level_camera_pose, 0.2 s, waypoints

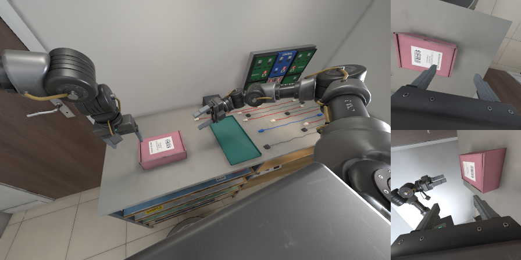R 15 408 404, -85 26 -46, 23 97 12, 80. L -263 413 296, -2 100 7, -95 0 -30, 88. Base. Camera 606, 0 76 65, 100 0 0
R504602351415526454523597512080 L434603324498600507405500470088 B500500500

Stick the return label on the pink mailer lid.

L434603324498600507405500469088
